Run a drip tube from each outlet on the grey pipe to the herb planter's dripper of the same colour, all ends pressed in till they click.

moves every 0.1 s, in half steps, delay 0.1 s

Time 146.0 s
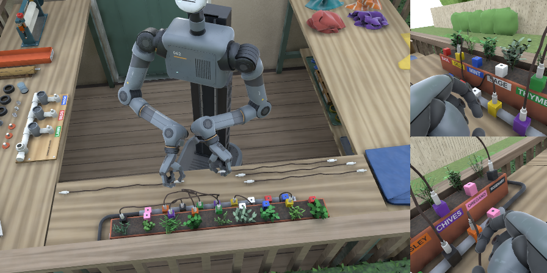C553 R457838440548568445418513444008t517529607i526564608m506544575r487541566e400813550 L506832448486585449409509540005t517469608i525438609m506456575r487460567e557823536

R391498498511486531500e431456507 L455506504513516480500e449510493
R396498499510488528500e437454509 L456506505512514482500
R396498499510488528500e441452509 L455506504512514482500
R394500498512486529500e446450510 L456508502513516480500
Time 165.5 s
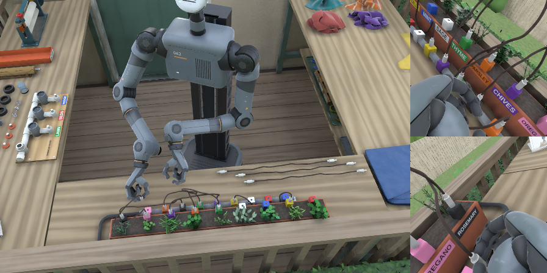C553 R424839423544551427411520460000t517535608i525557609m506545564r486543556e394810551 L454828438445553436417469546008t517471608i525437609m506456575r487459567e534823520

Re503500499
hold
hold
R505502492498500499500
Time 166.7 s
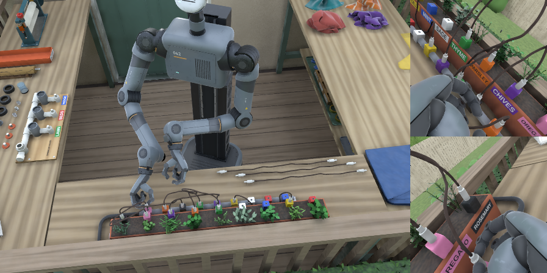C553 R429840414546548425411521459000t517535608i525557609m506545564r486543556e401811545 L454828438445553436417469546008t517471608i525437609m506456575r487459567e533823520

R501504498498500499500
hold
hold
R499504502
R499506502
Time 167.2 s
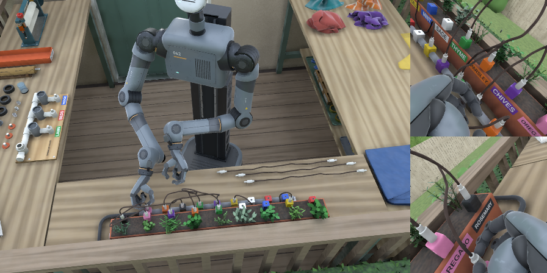C553 R429840414546547424411521459000t517535608i525557609m506545564r486543556e402811545 L454828438445553436417469546008t517471608i525437609m506456575r487459567e533823520

R500508500
R500506500
R500508500e497498498
R500512500
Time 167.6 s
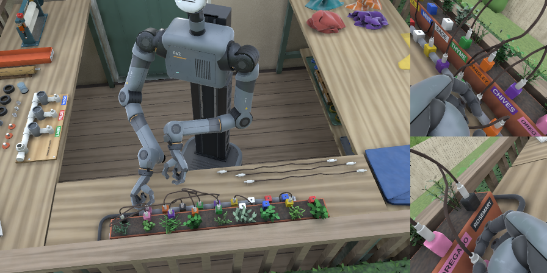C553 R429841414546547424411521459000t517535608i525557609m506545564r486543556e402812545 L454828438445553436417469546008t517471608i525437609m506456575r487459567e533823520

R500516500
R501518503t501508496i499492495e513508506
R499512502
hold
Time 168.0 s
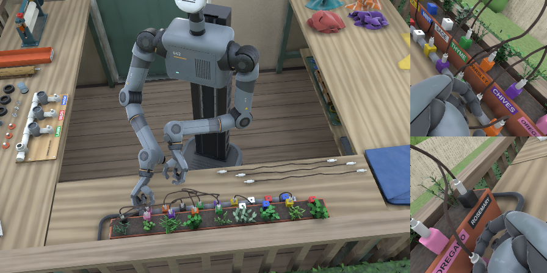C553 R429844414546547424411521459000t517535608i525557609m506545564r486543556e403812545 L454828438445553436417469545008t517471608i525437609m506456575r487459567e533823520

R500502500
hold
hold
hold
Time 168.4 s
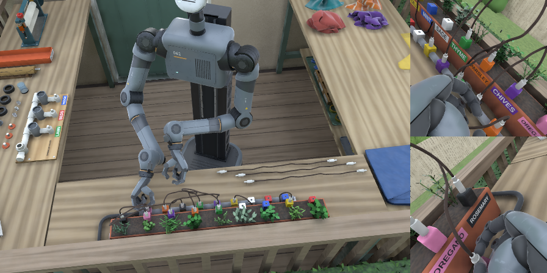C553 R429845414546547424411521459000t516535607i525557609m506545564r486543556e403812545 L454828438445553436417469546008t517471608i525437609m506456575r487459567e533822520

hold
hold
hold
hold
hold
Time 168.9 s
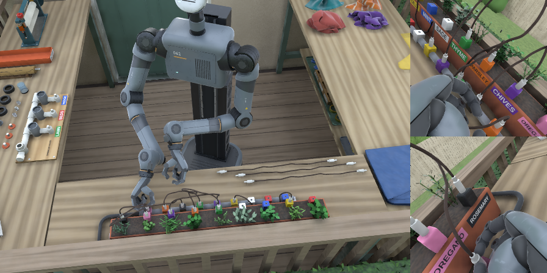C553 R429845414546547424411521459000t516535607i525557609m506545564r486543556e403812545 L454829438445553436417469546008t517471608i525437609m506456575r487459567e533822520

R500504500t502504499i500496498
Rt500500501i500499500
R500504500t500499500i500501500
Rt499498500i500502500
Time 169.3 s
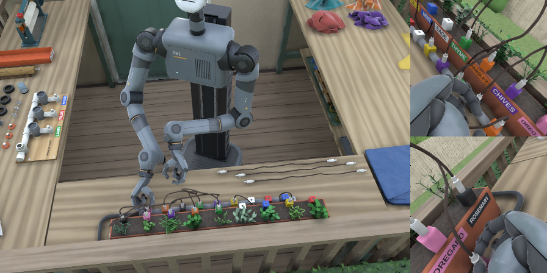C553 R429845414546547424411521459000t516534608i525558610m506545564r486543556e404812545 L454828438445553436417469546008t517471608i525437609m506456575r487459567e533822520

R500500500504500498500t500497499i500503499
R501492498509500497500t500497500i500503500
R499484497516500494500t500497500i500503500
R499480497520500491500t500498500i500503500m500499505r500499504
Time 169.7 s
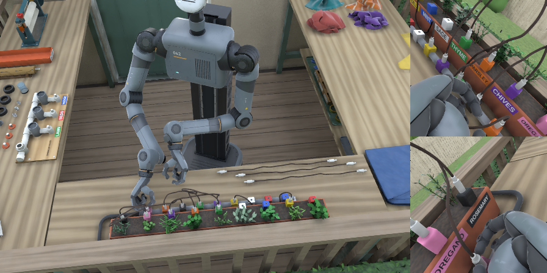C553 R429844414547549427412525460005t516531607i525561609m506545564r486543556e403812545 L454829438445553436417469546008t517471608i525437609m506456575r487459567e533822520

R500486500513500494500t501499500m500500506r500498506
Rt501499500m500500506r500498508
Rm500500506
Rm500499505r500500504
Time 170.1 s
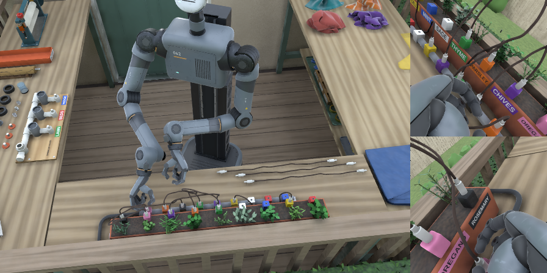C553 R429841414549553431413531462008t517530607i525563609m506544570r487540564e401809542 L454829438445553436417469546008t517471608i525437609m506456575r487459567e533822520

hold
Rm500500502
hold
hold
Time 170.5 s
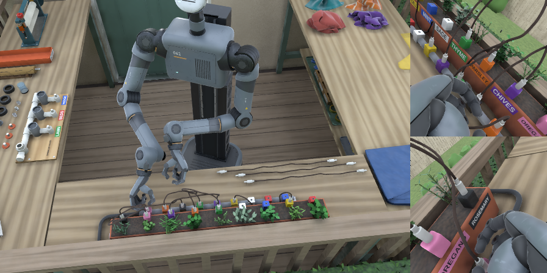C553 R429841414549553431413531462008t517529607i525563609m506544575r487541566e401809542 L454829438445553436417469546008t517471608i525437609m506456575r487459567e533822520

R500500500t501503500i500496500
Rt500504500i499495500
Rt500504500i499495500
R500504500t500503500i500495500
Ri499495500
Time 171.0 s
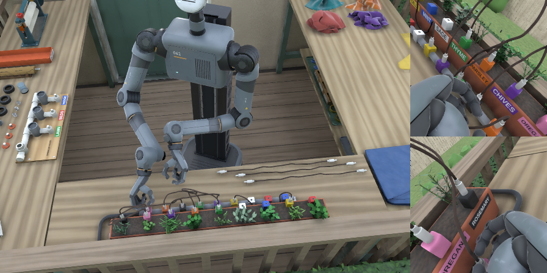C553 R429841414549553431413531462002t517533607i525558609m506544575r487541566e401809542 L454828438445553436417469546008t517471608i525437609m506456575r487459567e533822520

Rt500502500i499495500
Rt500503500i499495499
R502504501t500499500i500499499
R502508501t501505497i500495496m500500499r500500499
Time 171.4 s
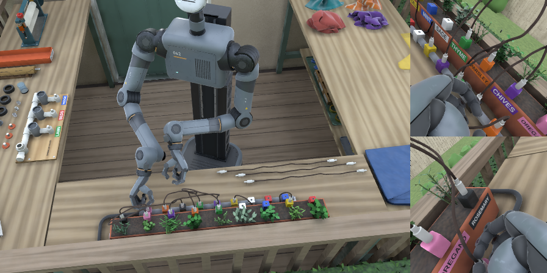C553 R429841414549553431413531462000t517534608i525554610m506544575r487541566e401809542 L454828438445553436417469546008t517471608i525437609m506456575r487459567e533822520

R500512500t502511494i499490493m500500497r500500497
R499518502t503515492i499487491
R496526502503500499500m500500497r500500497
R496538502i499486491m500500497r500500497
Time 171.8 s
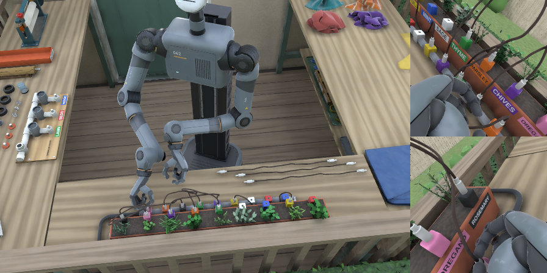C553 R429842414549552430413530462000t517535607i525554609m506544572r487541564e401810542 L454828438445553436417469546008t517471608i525437609m506456575r487459567e533822520

R493548503m500500497
R493548503m500500497r500500497
hold
Rt503516492m500500497r500501497
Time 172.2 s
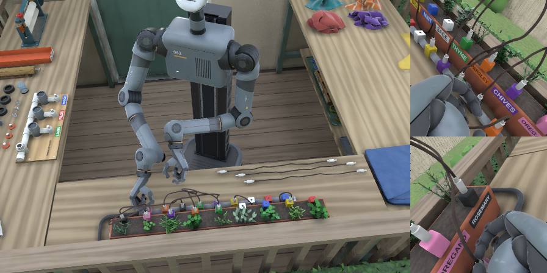C553 R429842413549551430413530461000t517533607i524552607m506544568r487541560e402810542 L454828438445553435417469546008t517471608i525437609m506456575r487459567e533822520

hold
R497542508t502515493i499489494m500500497r500501498
R497532505t502512495i499492496m500500497r500501498e495502504
R498520503t502509496i500493498m500501498e493498500
R499510502t502508497i500495499r500501499
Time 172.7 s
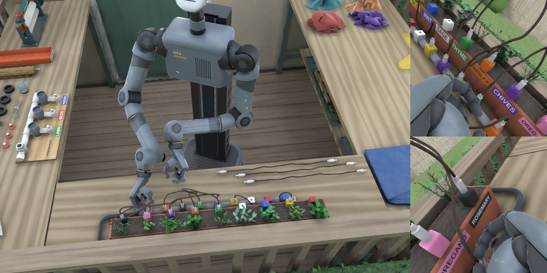C553 R429842413549552430413531461000t517533607i524552607m506544565r487542557e401810541 L454828438445553435417469546008t517471608i525437609m506456575r487459567e533823520

R500502500t502507497i500496499
R502500501t502506498i500497499
R500498500
R500496500t501504499i500498500m500500501r500500501
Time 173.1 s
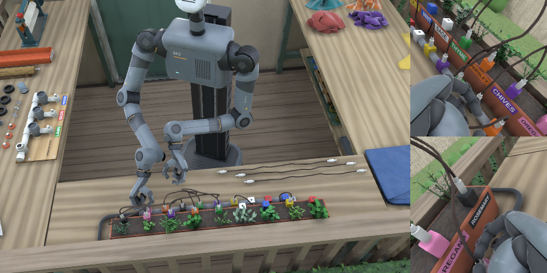C553 R429842414549553431413531462000t517533608i524552608m506545564r486543556e401809541 L454828438445553436417469546008t517471608i525437609m506456575r487459567e533823520

R500494500m500499503r500499503
Rr500499504
Rm500499503r500499503
Rm500500502
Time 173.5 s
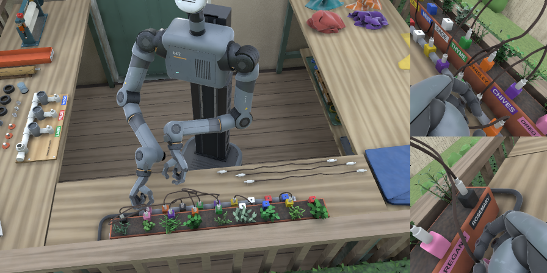C553 R429841414549553431413531462000t516534608i524553609m506544566r487542559e400809541 L454828438445553436417469546008t517471608i525437609m506456575r487459567e533823520

hold
Rm500500501r500500501 L503502499501502498500t500499500
R499500502t501501499i500501499m500500502r500499502 L512502500500508488500t501496499i500503499m500500499r500500499
Rt501498499i500507500m500500505r500499505 L522502503501514479500t500499500i500502500m500500499r500501500
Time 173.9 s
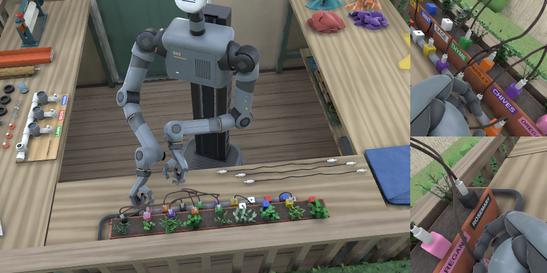C553 R429841414549553431413531462000t516534608i524552609m506544568r487542561e400809541 L454828438445554437417470546007t517470608i525437609m506456575r487459567e534823520

R496500502t501495500i501510500m500500506r500499505 L528502504501518472500t501496498i500504498r500500499
R495502504t501495500i501509501m500500505r500500504 L533500505502518471500t501492497i500507497m500500497r500500497
R493500510r500500502 L536502504502518471500t500501500i500499500m500500501r500500501
R490498515i500502500 L540502505503518473500i500497502e544492488
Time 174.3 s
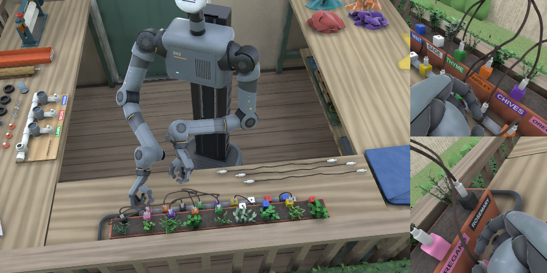C553 R428840414549553431413531462006t517530608i525562609m506544574r487540566e400809542 L461829439449566444419486557000t518464606i525443606m506456573r487459565e539822518

R487496520 L544502505503518473500m500500502r500500502
R486494525 L548502507501518472500
R485494531 L548502507501518472500
R484496535502500501500 L548502507503518473500
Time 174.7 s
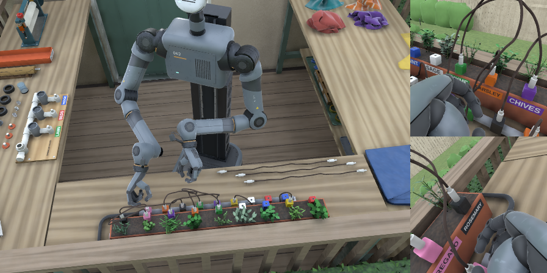C553 R425839419549553431413531462008t517529608i525563609m506544575r487540566e397810546 L471829441457576452426501568005t517469607i525438609m506456575r487460567e549820516

R482496538510498511500e468488520 L548502507503518473500
R484496542520496520500 L549504508502518471500
R487494546525494524500 L549502506502518471500e554476490
R491496551527494525500 L549502506503518473500
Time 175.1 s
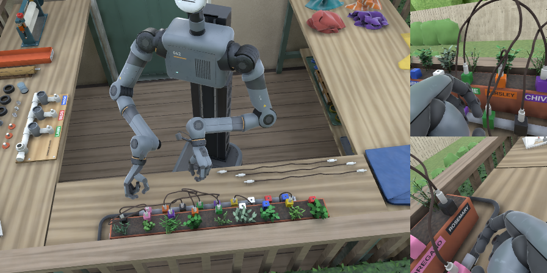C553 R422838428544564437411526464008t518529608i525563609m506544575r487540566e391808551 L482829443467585459438514577005t517469607i525438609m506456575r487460567e560817516

R494496553529494526500 L551502507503518473500
R497494556529494526500 L549504508501518472500
R498492554527494527500 L548502507501518472500
R501492553526494526500 L547504509504518472500
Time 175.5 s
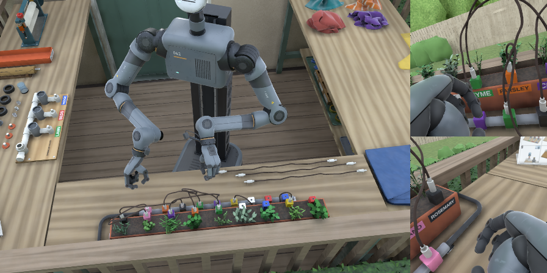C553 R420837440533582454408516464008t518529608i525563609m506544575r487540566e386804551 L493830444480591464453524585005t517469607i525438609m506456575r487460567e572812515

R503492554527494525500e486484488 L548504507504518472500e552462498
R503492554529494526500 L548504507501518472500e552458498
R504492553529494526500 L549504508501518472500
R504494553527494525500 L549504508503518473500
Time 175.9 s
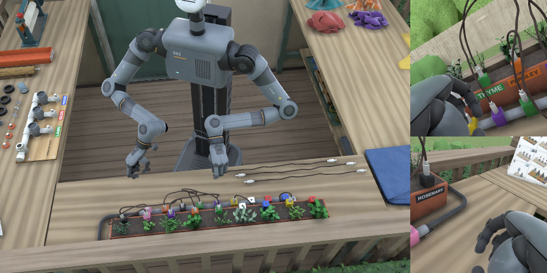C553 R420835452518594472408506462008t518529608i525563609m506544575r487540566e384801550 L504830446495594467471530591005t517469607i525438609m506456575r487460567e582804515

R503494554526496526500 L548504507503518473500
R503494554527496527500 L547504509503518473500
R504494548525494524500 L542504508502516475500
R508494539521494519500e486468470 L538504508503514478500
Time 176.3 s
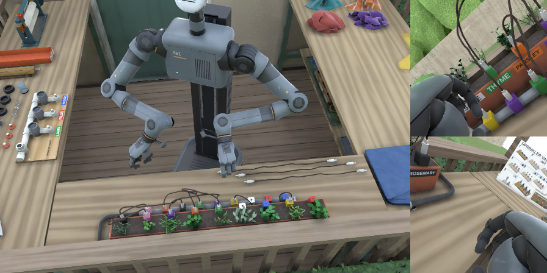C553 R420833465500600491409496459008t518529608i525563609m506544575r487540566e384800547 L514830448509595469490532594005t517469607i525438609m506456575r487460567e592794517

R509494537521494519500e454396434 L536504507503514478500
R502496544524496522500e448342411 L539504506502516475500
R494496549527498525500e473336413 L542504506502518475500
R496496550527498525500e506360421 L543506507503518473500
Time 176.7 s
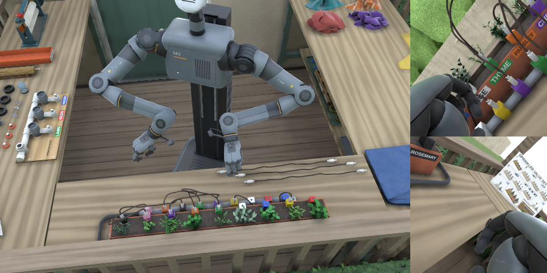C553 R421832474485599506412489454008t518529608i525563609m506544575r487540566e377781536 L523831449522592469506531595005t517469607i525438609m506456575r487460567e598785518

R501494546527498525500e527386429 L539506509503518473500
R502496542529496526500e543408435 L533504507501518472500
R500496536529496526500e550420442 L529504507501518472500
R500498529527496525500e557434446 L526506505503518473500
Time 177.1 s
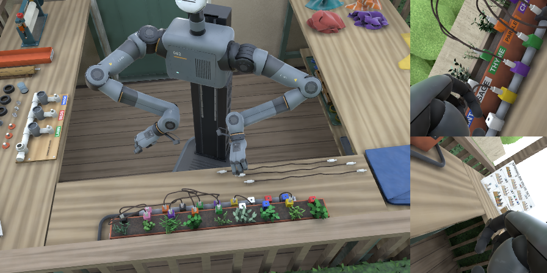C553 R421831485466591524416482448008t518529608i525563609m506544575r487540566e381757520 L531831451536587466525526593005t517469607i525438609m506456575r487460567e603773518

R503500521524496522500e554452457 L521504504504516476500
R502500511516498513500e535474475 L511502502502510487500
hold
hold
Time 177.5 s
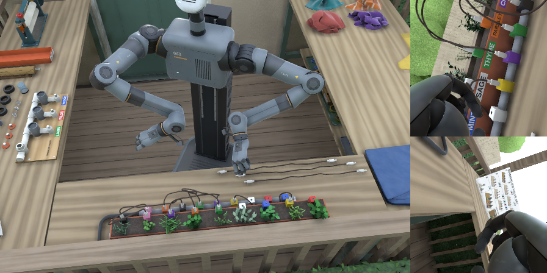C553 R421830489454582535420479443008t518529608i525563609m506544575r487540566e391747512 L535831451544582463537521591005t517469607i525438609m506456575r487460567e604766517

hold
L500502500
hold
R503502499 L503504499
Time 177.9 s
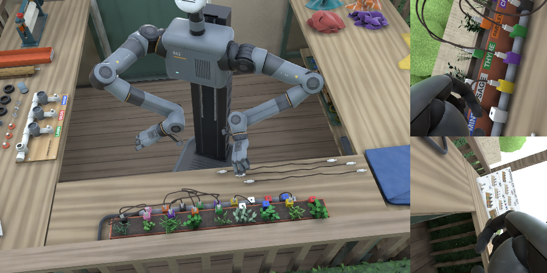C553 R420830489454582535420480444008t518529608i525563609m506544575r487540566e391746512 L535831451544582463537521591005t517469607i525438609m506456575r487460567e604766517

hold
hold
hold
B500500503
B500500512
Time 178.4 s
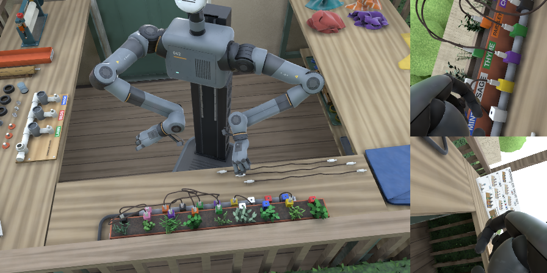C553 R421830489454582535420480444008t518529608i525563609m506544575r487540566e391747512 L535831451544582463537521591005t517469607i525438609m506456575r487460567e604766517

B500500524
R503502499 L502502501 B500500536
B500500546
L504502501 B500500555
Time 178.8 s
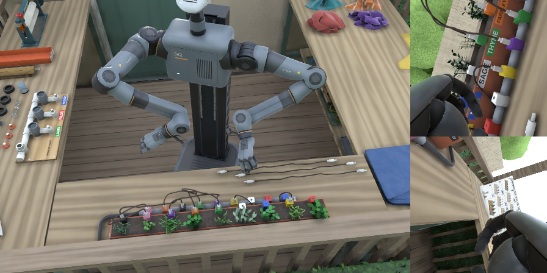C553 R427830484452582532424480438008t518529608i525563609m506544575r487540566e395747506 L545831455547582467530521593005t517469607i525438609m506456575r487460567e608766524

L503502502500498500500 B500500562
B500500569
R500502500 B500500574
R503502499 B500500579
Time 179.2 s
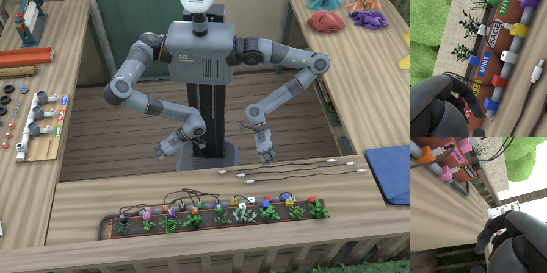C553 R446830474447582522438480425008t518529608i525563609m506544575r487540566e409747490 L567831468552582477511520597005t517469607i525438609m506456575r487460567e615766546

B500500581
L502502501 B500500581
B500500580
B500500578
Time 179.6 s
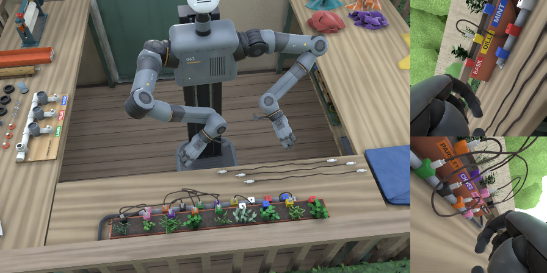C553 R472830466443582509457480412008t518529608i525563609m506544575r487540566e432747474 L590831489556582490488520597005t517469607i525438609m506456575r487460567e618766576

B500500574
B500500568
B500500560
R497502501 L498502499 B500500551
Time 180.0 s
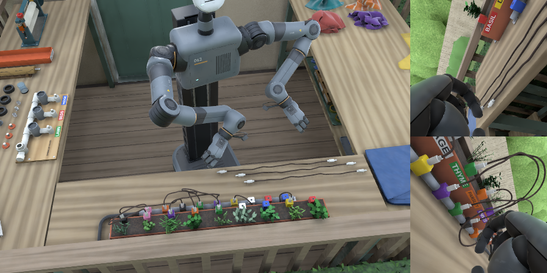C553 R496830465442582497477480405008t518529608i525563609m506544575r487540566e456747463 L607831513557582502467521592005t517469607i525438609m506456575r487460567e615766605

B500500542
R497502498 B500500532
B500500522
R498502499 L499502497 B500500510
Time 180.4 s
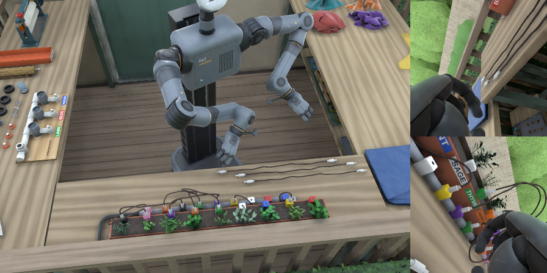C553 R509830466443582490488480403008t518529608i525563609m506544575r487540566e471747460 L613831527557582509457521588005t517469607i525438609m506456575r487460567e610766621

L498502496
hold
R498502499
L500502500500502500500
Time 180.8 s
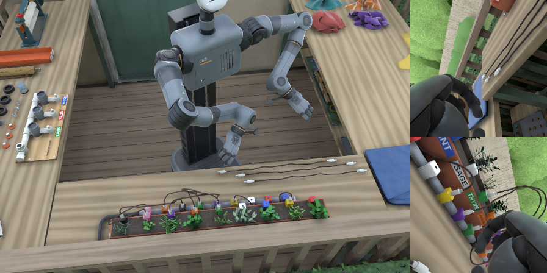C553 R510830466443582489489480403008t518529608i525563609m506544575r487540566e473747459 L613831527557582509456521587005t517469607i525438609m506456575r487460567e609767623

hold
hold
hold
R500510500t500501500i500499500e508498503 L511504479
